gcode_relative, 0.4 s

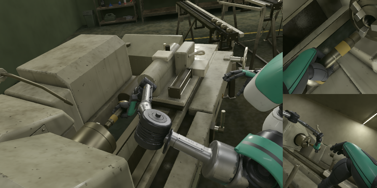R 398 -257 161, 31 78 -54, 36 43 83, 96, tips 15 -12 123, 21 106 124, 4 106 125, -13 107 122, -28 104 103. L 704 275 178, 85 50 -16, 26 -13 96, 0, tips 20 -54 118, 21 -63 127, 5 -36 99, -12 -94 122, -29 -92 108. Camera -52 612 778, 69 -47 -55, -63 -77 -14

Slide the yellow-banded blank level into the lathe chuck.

T1 G91 G1 X-18.0 Y35.6 Z-9.4 A-12.6 B-4.5 C9.0 S96.0
T2 G91 G1 X-1.5 Y2.4 Z0.2
